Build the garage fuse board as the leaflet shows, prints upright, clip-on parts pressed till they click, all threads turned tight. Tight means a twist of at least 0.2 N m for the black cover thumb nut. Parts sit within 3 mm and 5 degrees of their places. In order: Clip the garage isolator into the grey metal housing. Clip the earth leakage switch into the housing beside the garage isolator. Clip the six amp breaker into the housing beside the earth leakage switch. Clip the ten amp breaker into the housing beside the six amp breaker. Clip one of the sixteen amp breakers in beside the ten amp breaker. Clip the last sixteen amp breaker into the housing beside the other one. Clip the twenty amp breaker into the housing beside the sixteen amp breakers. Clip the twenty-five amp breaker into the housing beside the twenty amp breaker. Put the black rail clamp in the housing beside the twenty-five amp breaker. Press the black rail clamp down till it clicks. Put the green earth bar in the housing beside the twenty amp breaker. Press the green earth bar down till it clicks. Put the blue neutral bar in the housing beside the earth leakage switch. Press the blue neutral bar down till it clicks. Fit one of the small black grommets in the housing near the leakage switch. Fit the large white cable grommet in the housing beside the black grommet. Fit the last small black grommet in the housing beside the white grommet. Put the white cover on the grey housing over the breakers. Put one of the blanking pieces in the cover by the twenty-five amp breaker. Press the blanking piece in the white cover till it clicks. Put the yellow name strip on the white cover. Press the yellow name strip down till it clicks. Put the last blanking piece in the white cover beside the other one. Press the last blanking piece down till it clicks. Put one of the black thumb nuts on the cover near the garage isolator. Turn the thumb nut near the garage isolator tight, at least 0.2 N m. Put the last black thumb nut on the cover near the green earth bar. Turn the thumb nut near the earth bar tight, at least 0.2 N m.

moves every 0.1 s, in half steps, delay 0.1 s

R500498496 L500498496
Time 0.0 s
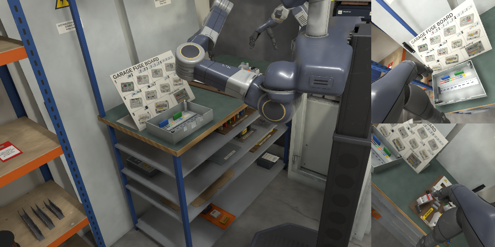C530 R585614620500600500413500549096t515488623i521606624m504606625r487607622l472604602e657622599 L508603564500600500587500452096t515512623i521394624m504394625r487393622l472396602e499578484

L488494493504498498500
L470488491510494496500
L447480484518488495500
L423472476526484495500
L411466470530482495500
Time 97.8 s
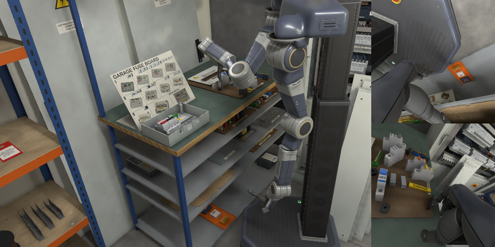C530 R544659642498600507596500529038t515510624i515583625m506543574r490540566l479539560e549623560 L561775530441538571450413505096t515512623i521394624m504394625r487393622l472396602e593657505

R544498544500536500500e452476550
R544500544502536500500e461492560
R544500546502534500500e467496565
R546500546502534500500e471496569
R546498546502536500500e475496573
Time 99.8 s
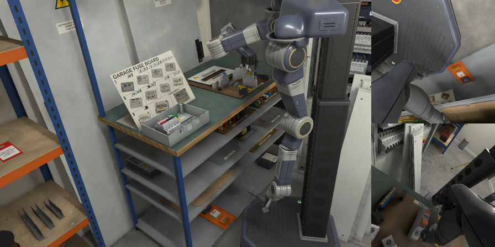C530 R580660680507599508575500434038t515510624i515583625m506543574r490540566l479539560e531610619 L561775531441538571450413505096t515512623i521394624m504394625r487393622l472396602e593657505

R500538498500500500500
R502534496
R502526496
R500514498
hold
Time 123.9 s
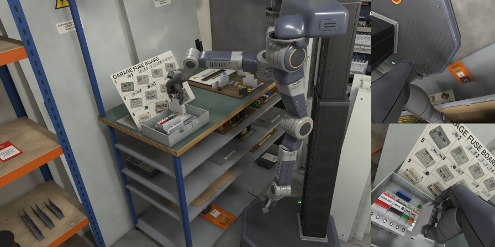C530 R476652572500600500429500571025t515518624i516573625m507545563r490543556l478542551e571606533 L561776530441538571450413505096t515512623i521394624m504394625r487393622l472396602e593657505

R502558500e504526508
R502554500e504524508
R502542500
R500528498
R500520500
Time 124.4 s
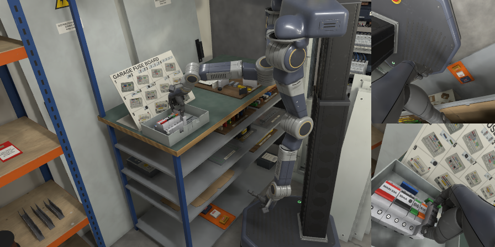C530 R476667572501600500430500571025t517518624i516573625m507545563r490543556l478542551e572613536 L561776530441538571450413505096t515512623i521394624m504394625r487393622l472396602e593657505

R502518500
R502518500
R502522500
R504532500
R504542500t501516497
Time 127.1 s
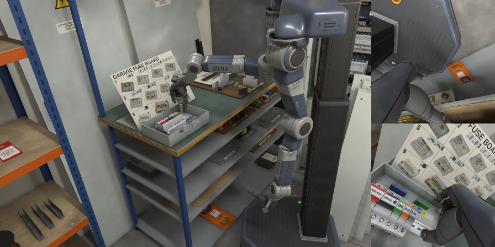C530 R481657579500600500429500571037t515511624i516582626m507543569r490540560l478541554e573609534 L561775530441537572450413505096t515512623i521394624m504394625r487393622l472396602e593657505

R564498587r500500502l501498504e512502497
R564500589502498498500r500500502e502502500
R562500589502496498500m500500501r500500502l501499503e494504504
R562500587r500500502e488508507
R564500587502498498500r500500502e481514511
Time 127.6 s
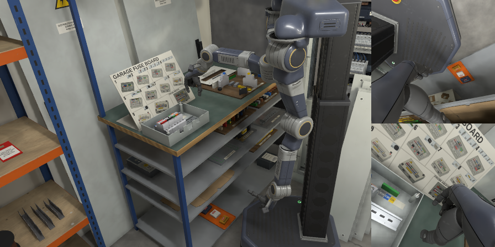C530 R498656603502600502427500569038t515510624i515583626m507543574r490540564l479539559e575608533 L561775530441538572450413505096t515512623i521394624m504394625r487393622l472396602e593657505

R564500587502498498500e473518519
R562498587502496498500e465522524
R564500587
R564500587502498498500
R562500587502496498500
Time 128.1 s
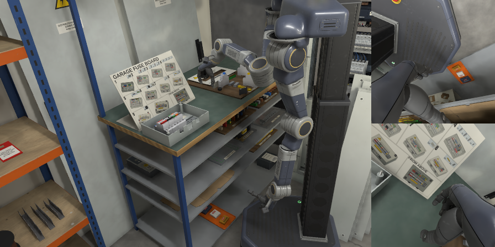C530 R516656627503600503426500567038t515510624i515583626m507543574r490540566l479539559e567614539 L561776530441538571450413505096t515512623i521394624m504394625r487393622l472396602e593657505

R562500587
R564498587502498500500e438534575
R564498587502496498500e436530587
R562500585
R562500585
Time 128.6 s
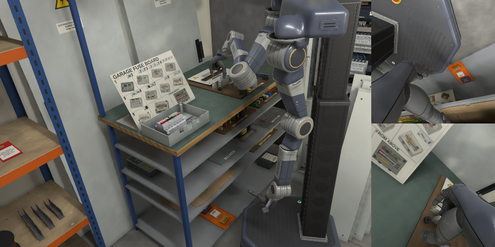C530 R534656653504600505424500564038t515510624i515583626m507543574r490540566l479539559e548626564 L561775531441538572450413505096t515512623i521394624m504394625r487393622l472396602e593657505

R564500587502498500500
R564500587502496498500e466520621
R564500587e474510623
R564498587502498500500e486506621
R564498585502498500500e499502618
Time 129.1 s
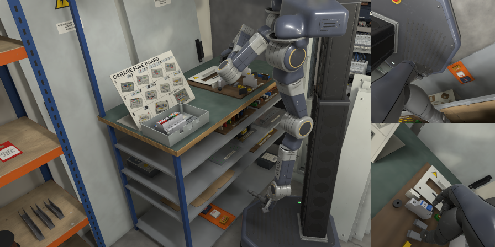C530 R550656675505600505422501562038t515510624i515583626m507543574r490540566l479539559e541630591 L561775531441538572450413505096t515512623i521394624m504394625r487393622l472396602e593657505

R564500585502498500500e509498615
R564500585502498498500e515494611
R564498585502498498500e521488607
R564498585e529484599
R558502577504498500500e532486584
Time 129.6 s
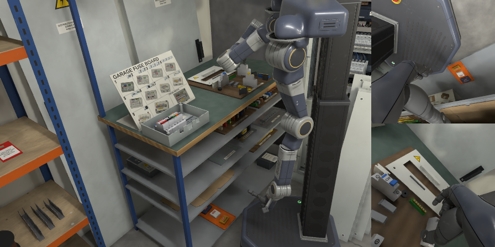C530 R567656699506600507420501560038t515510624i515583626m507543574r490540566l479539559e544629623 L561775531441538571451413505096t515512623i521394624m504394625r487393622l472396602e593657505

R549506562e531488566
R532510540
R517512521
R508508506
hold
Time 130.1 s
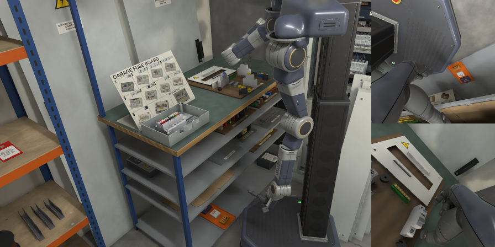C530 R577659712506600508420500559038t515510624i515583626m507543574r490540566l479539559e551626639 L561775531441538571451413505096t515512623i521394624m504394625r487393622l472396602e593657505

hold
hold
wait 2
R500498494
hold
hold
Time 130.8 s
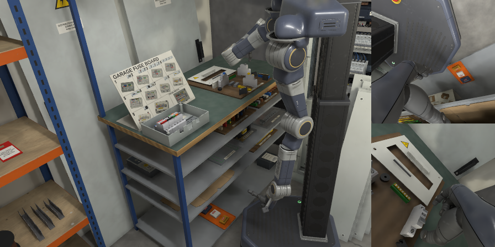C530 R576659712506599508420500560038t515510624i515583626m507543574r490540566l479539559e551627639 L561775531441538571451413505096t515512623i521394624m504394625r487393622l472396602e593657505

hold
R502510496
R502526496
R502534496502498498500
R500534496
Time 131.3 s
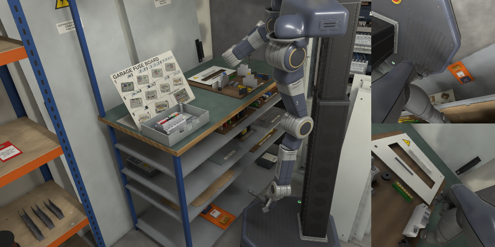C530 R577664712507599509419500559038t515510624i515583626m507543574r490540566l479539559e552629637 L561775531441538571450413505096t515512623i521394624m504394625r487393622l472396602e593657505

R500532496
R500526496
R502514498
R502502498
hold
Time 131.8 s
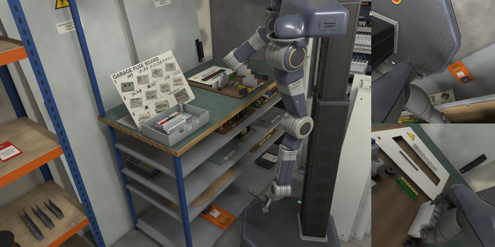C530 R576670712507599509419500559038t515510624i515583626m507543574r490540566l479539559e553632635 L561775531441538571450413505096t515512623i521394624m504394625r487393622l472396602e593657505

hold
Rt500505500i500495500
hold
Rt500505500i500495500
Rt500504500i500495500
Rt500504500i500494500
Rt500503500i500494500
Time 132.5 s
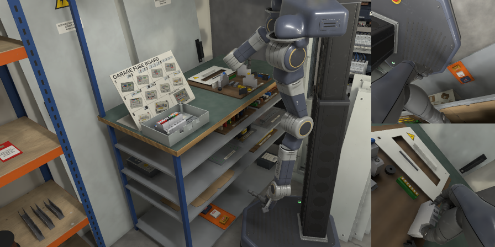C530 R576670711507599509419500559029t515515624i515577626m507543574r490540566l479539559e553632635 L561775531441538571451413505096t515512623i521394624m504394625r487393622l472396602e593657505

Rt500504500i500499500
Rt500505500i501494499
Rt501511499i502488498m500500497r500500498l500500498
Rt501515497i502483496r500500497l501500497
R502496498t501515497m500500497r500500497
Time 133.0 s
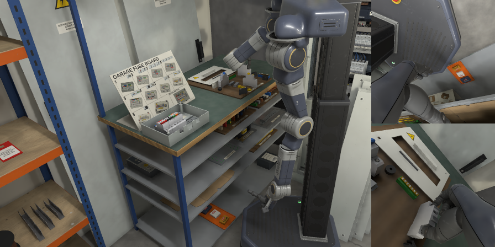C530 R576670711507599509419500559025t515518625i515573626m507543572r490540565l479539558e553632635 L561775531441538571451413505096t515512623i521394624m504394625r487393622l472396602e593657505

R502494498t501517497i501483496m500500497r500500497l501501497
R502480498m500500497r500500497e494488508
R502460496m500500497r500500497l500500498e491480514
R500438496m500500497r500501497l500500498e491476518
R500420496e491470524
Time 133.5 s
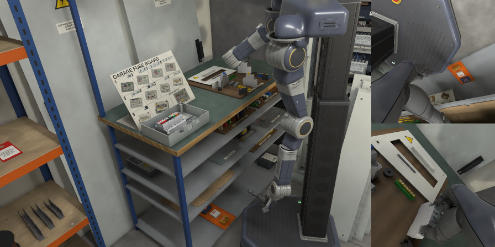C530 R577664711507599509419500559025t515518624i514572625m507543567r490540560l479540554e552630636 L561775531441538571450413505096t515512623i521394624m504394625r487393622l472396602e593657505

R493414486m500500497r500501498l500501498e485468515
R478420465e476476495
R463442442e468490464
R449470424500502500500m500501499r500501499l500501499e465506434
R444490415e466518412
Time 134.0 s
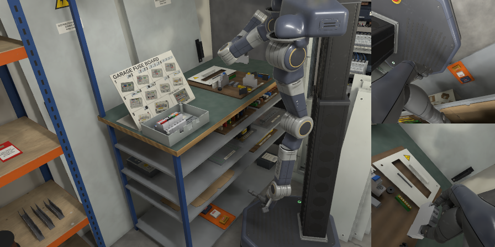C530 R570645703507599510419500559025t515518624i514572625m507543564r490541557l479541552e546623635 L561775531441538571451413505096t515512623i521394624m504394625r487393622l472396602e593657505

R442498413498502500500e472520403
R444498413498504502500i503484497m500501499r499501499e481518397
R444498413e489518389
R444498413500502500500e499516386
R442498413e509512382
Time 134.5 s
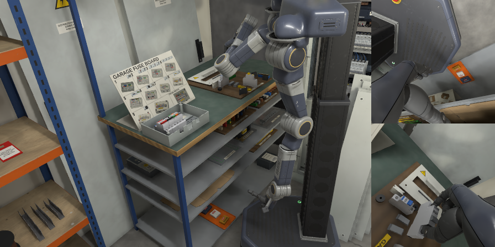C530 R553645679507599509421500561025t515518625i515573626m507545563r490542556l478542551e539629607 L561775531441538571450413505096t515512623i521394624m504394625r487393622l472396602e593657505

R440498413498502500500e522510381
R442498413e533508385
R442498413500502500500e545504388
R442498413e555502392
R442500413e560498405
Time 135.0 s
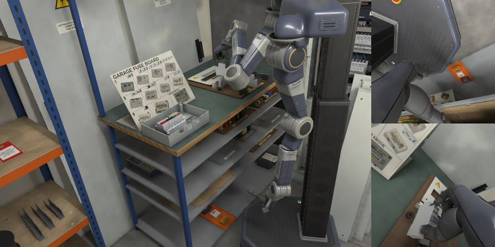C530 R537645655507599509423500563026t515518625i515573626m507545562r490542556l478542551e547632574 L561776530441538571450413505096t515512623i521394624m504394625r487393622l472396602e593657505

R442500413498502500500
R440498413
R440498413500502500500
R442498415
R444498415498502502500e546486458
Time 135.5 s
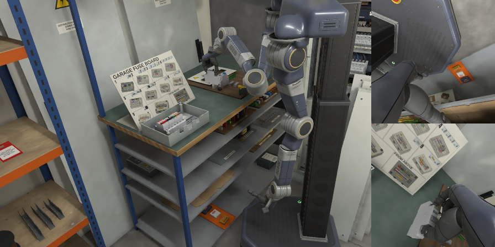C530 R520645631508599509424500565025t515518625i515573626m507545562r490542556l478542551e564631553 L561776530441538571450413505096t515512623i521394624m504394625r487393622l472396602e593657505

R442498415e536482464
R442500415500502500500e529484471
R444498415500504500500
R444498415
R444498415500502500500
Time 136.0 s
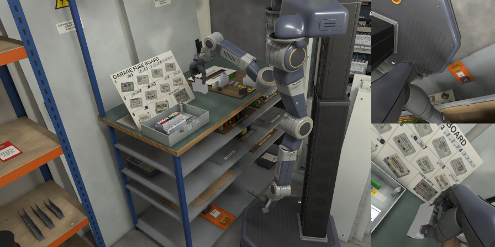C530 R503645608508599508425500566025t515518625i515573626m507545562r490542556l478542551e574627544 L561776530441538571450413505096t515512623i521394624m504394625r487393622l472396602e593657505

R444498415500502500500
R442498415e491476488
R444498417498502502500e487474487
R448500421498504502500e480478493
R453504430e478480497
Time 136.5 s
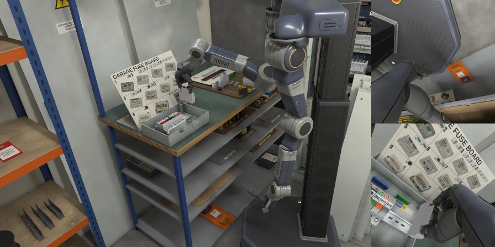C530 R485645582508599508427500568025t515518625i515573626m507545562r490542556l478542551e571620540 L561776530441538571450413505096t515512623i521394624m504394625r487393622l472396602e593657505

R464510448
R481514471
R493512488
R500504496500500500500
hold
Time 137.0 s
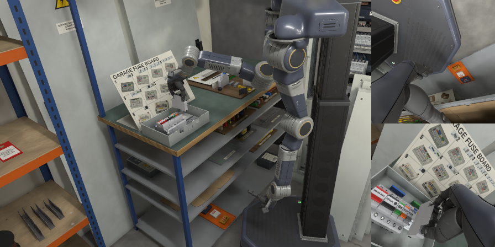C530 R479648574508599508427500569025t515518625i515573626m507545562r490542556l478542551e569619540 L561776530441538571450413505096t515512623i521394624m504394625r487393622l472396602e593657505

hold
hold
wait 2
R502498506
hold
hold
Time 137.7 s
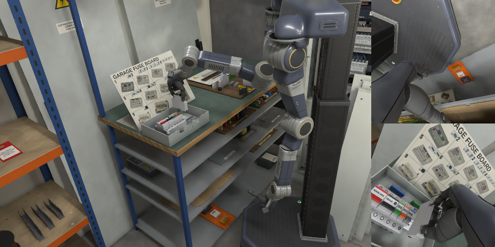C530 R479648574508599508427500569025t515518625i515573626m507545562r490542556l478542551e569619541 L561776530441538571450413505096t515512623i521394624m504394625r487393622l472396602e593657505

hold
R504516506500502500500
R506534508
R504550508
R502556504e510522510
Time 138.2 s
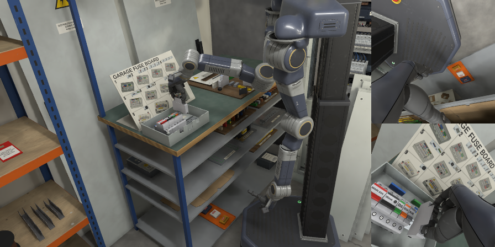C530 R479653575508599508428500569025t515518624i515573626m507545562r490542556l478542551e570621542 L561776530441538571450413505096t515512623i521394624m504394625r487393622l472396602e593657505

R502558502e510520510
R502554500e508520510
R502542498
R500528496
R500520498500500500500
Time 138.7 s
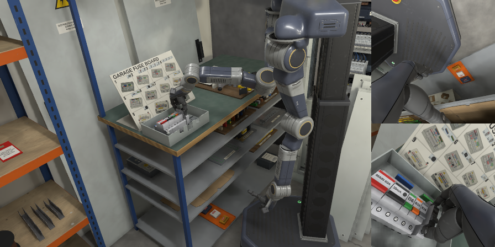C530 R479668575508599508428500569025t515518625i515573626m507545562r490542556l478542551e572627545 L561776530441538571450413505096t515512623i521394624m504394625r487393622l472396602e594657505

R502518502
R502520500
R502524500
R504534502
R504544504
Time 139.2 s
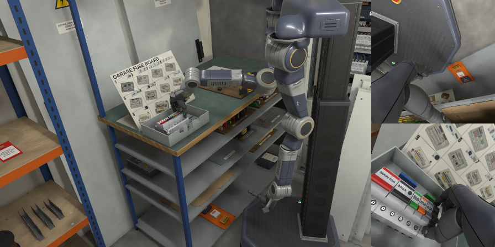C530 R479671574507599508428499569025t514518624i515573625m507545562r490542556l478542551e572629546 L561775530441537572451413505096t515512623i521394624m504394625r487393622l472396602e593657505

R504550504
R504554504
hold
hold
R506540504
R506524504
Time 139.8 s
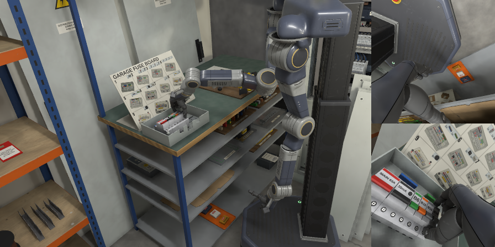C530 R478671574506600507428499570026t513517624i514572625m507545562r490542556l478542551e571629546 L561775530441537571451413505096t515512623i521394624m504394625r487393622l472396602e593657505

R506508504
R506494504e502492494
R504492504
R504492502
hold
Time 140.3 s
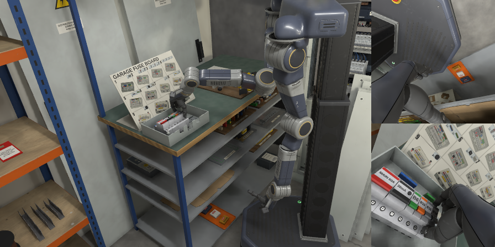C530 R479671575508599508428501569026t515517625i515572626m507545562r490542556l478542551e572628545 L561776530441538571450413505096t515512623i521394624m504394625r487393622l472396602e593657505

hold
Rt500513498i501487497
R502492502t500504499i500496499
Rt500499500i500501500
R504488502t500498500i500502500
R504482502t500498500i500503500
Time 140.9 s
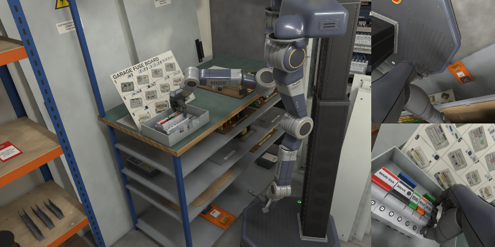C530 R479670575508599508428500569028t516516625i515573626m507545562r490542556l478542551e572628545 L561775530441538571450413505096t515512623i521394624m504394625r487393622l472396602e593657505

R506474506500502500500t500497500i500504500
R513460523500510500500t500493500i500509500m500499505r500500503l500499502
R524452539500518500500t500495500m500499506r500499504l501498506
R539464562500526500500t500498500m500500506r500500505e498492494
R548484580500532500500i500501500m500500506r500500504l500500502e500502500
